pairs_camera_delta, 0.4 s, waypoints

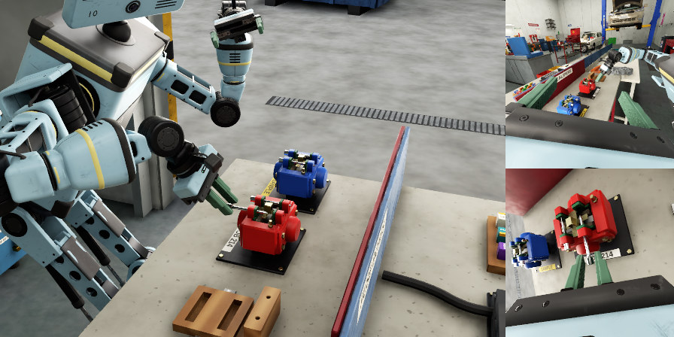R -49 72 1162, 58 64 51, -32 75 -57, 19. L -39 -344 1485, 8 51 -85, -96 28 8, 110. Base. Camera 1573, 0 -89 -45

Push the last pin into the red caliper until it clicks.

R: position x=-18 y=-4 z=+7 rotation rx=+0.5 ry=-1.0 rz=+0.0 | L: position x=-1 y=+0 z=+0 | base forward=+0 left=+0 turn_left=+0.0
